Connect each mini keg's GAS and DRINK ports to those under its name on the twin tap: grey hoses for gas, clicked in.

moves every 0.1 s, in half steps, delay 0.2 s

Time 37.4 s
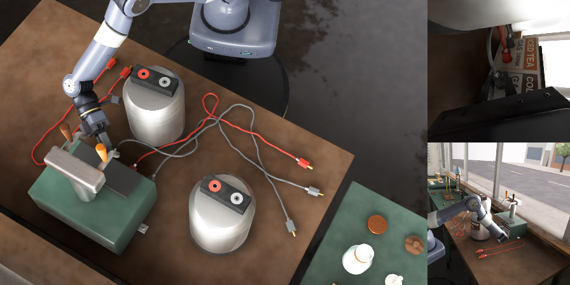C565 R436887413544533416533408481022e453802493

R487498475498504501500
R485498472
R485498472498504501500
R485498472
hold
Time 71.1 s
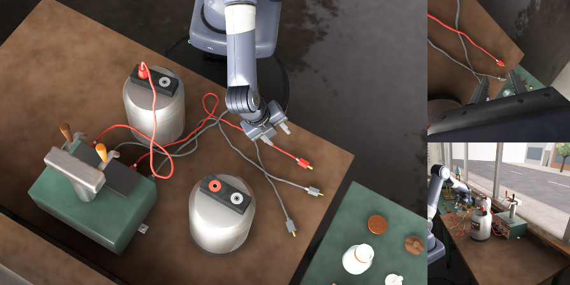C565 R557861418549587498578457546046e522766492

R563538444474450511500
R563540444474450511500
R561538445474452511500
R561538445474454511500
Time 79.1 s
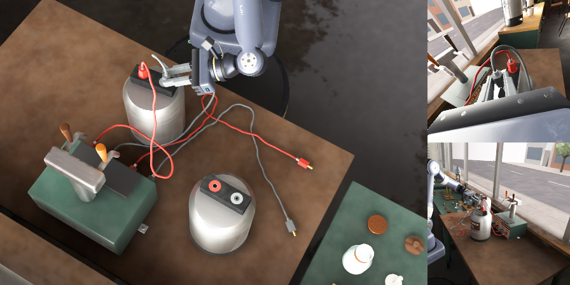C565 R475821443406534499499500600022e523757513

R496512506
R499514503
R501518502
R500516500
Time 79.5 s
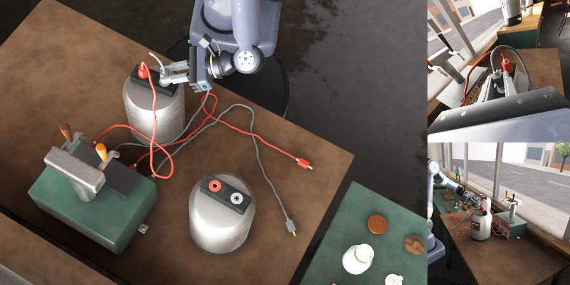C565 R474824445406534500500500600022e522756514

hold
hold
R501516502500500496500
R500528500499500494500
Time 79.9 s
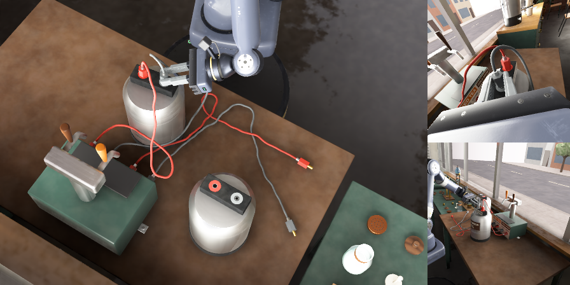C565 R474826445406533500500500600022e522757512

R500534500501500493500
R500536500
R500532500
hold
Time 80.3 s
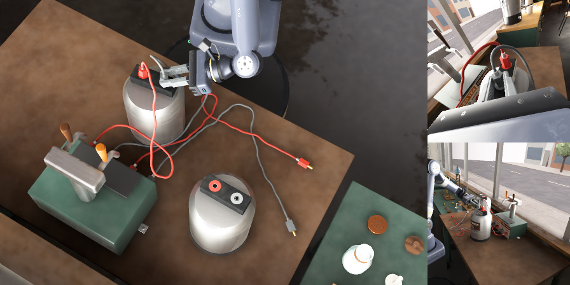C565 R474829445406534500500500600022e522757511

hold
R500512500502500495500
R500498500502500499500
R500496500
hold
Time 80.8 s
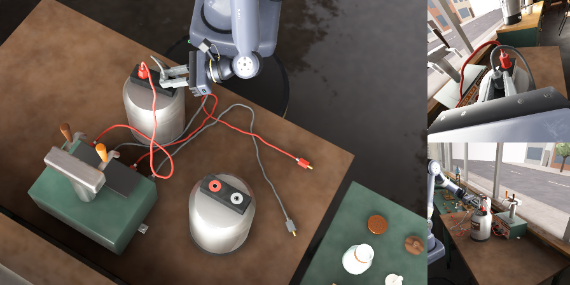C565 R474829445406534500500500600022e523757511

R500494500
hold
hold
R501494502500500500518
hold
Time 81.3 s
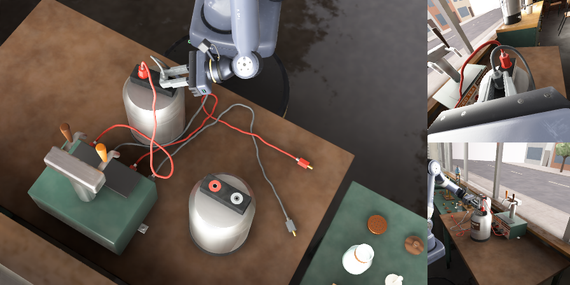C565 R474829445406534500500500600022e522757511

R501500502
hold
hold
hold
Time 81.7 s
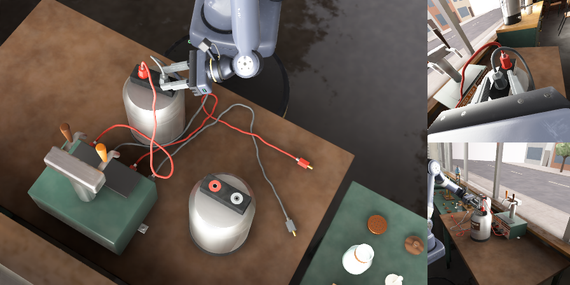C565 R474828445406534500500500600040e523757511

R516494502500500500506
R540488502
R571486497498498495500
R597496492493498485500
R610522482489496470500
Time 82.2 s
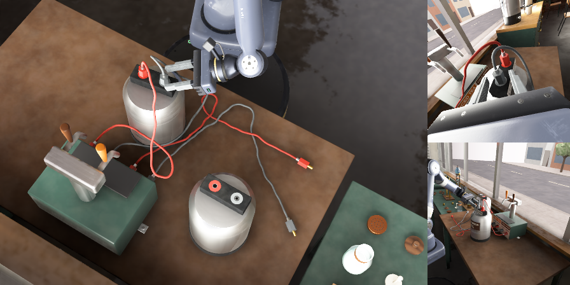C565 R478827445406534500500500600046e524757512

R610550473485496456500
R604564467484498450500
R603572465483500446500
R601574466482502445500
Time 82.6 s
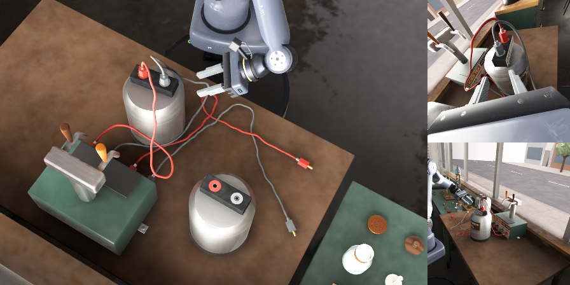C565 R501831441415552494498508600046e529757513

R599570467485506446500
R598570465485508446500
R598568465485512446500
R597566468486516445500
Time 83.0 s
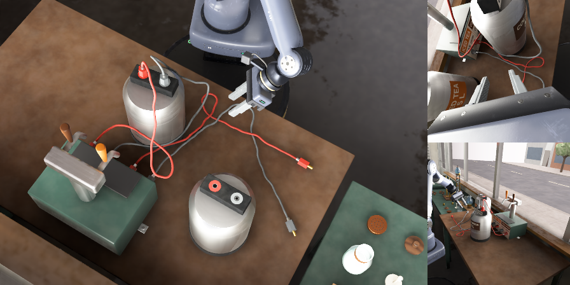C565 R523847434440579487505520598046e532759509

R596562470487518447500
R594558469488522448500
R594556469490526448500
R588552472493528450500
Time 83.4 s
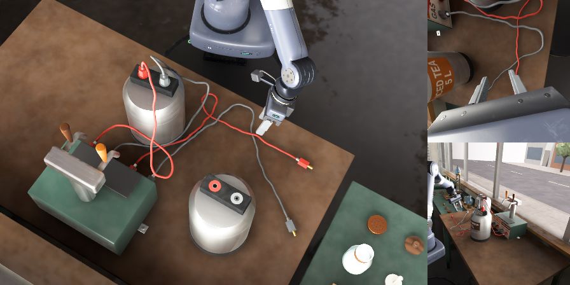C565 R544861427473595483524524594046e534762503

R586548473494530452500
R582544472497534453500
R575542476498534457500
R553530481499526468500
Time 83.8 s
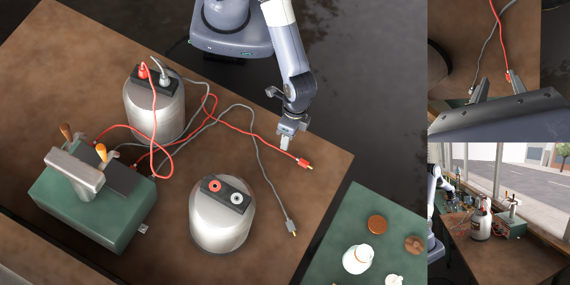C565 R565872420504598480550516585046e537766496

R534518487500518476500
R515508493499510487500
hold
hold
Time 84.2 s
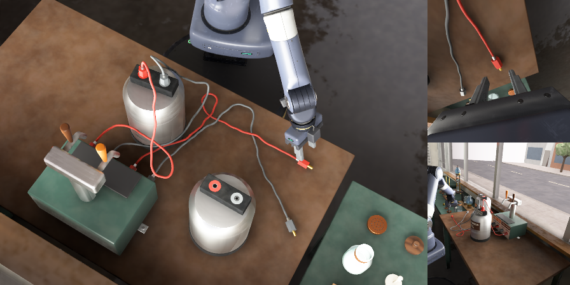C565 R577879416523595477568501573046e540771490

R498498501
hold
hold
R497520499502490499500
R496542495502482499500
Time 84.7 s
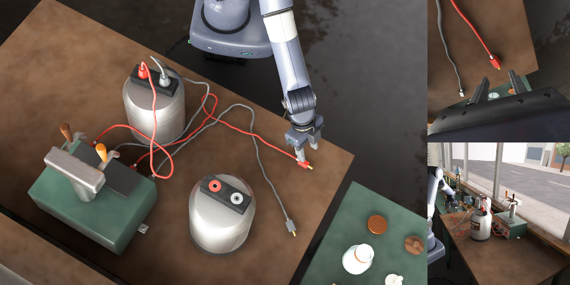C565 R578880415524594476569501572046e540771490

R497550493500478500500
R498548496500480500500
R498546501500488500500
R498542501
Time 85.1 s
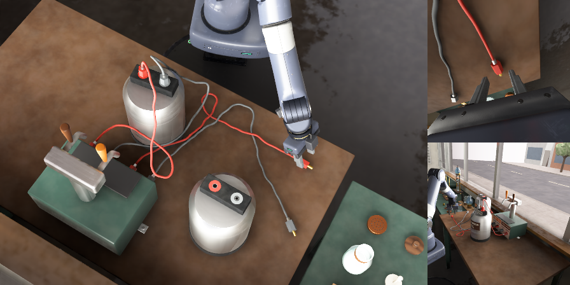C565 R578888414527594480559500581046e541775484

R499530503
R498518501499500498500
R497508503
R496504502500500500500
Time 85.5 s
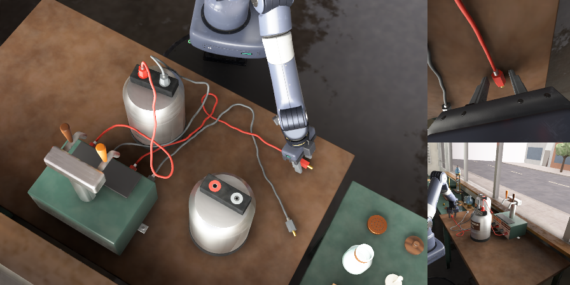C565 R578897414528594481557500582046e542780479

hold
R496504502501500502460
R497504503500500500460
R497504503500500500460
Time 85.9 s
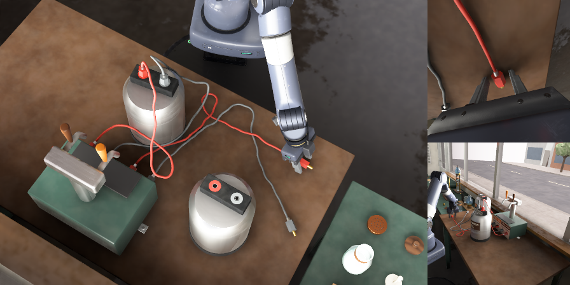C565 R578897414529594481557499582046e542780479

R498504501501500502463
R498504501
R498504501500500500500
hold
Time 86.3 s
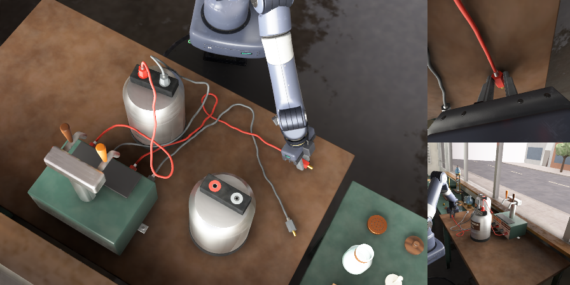C565 R578897414528594481556499583022e542780479

hold
R498476501
R497446499
R490410493494492507500
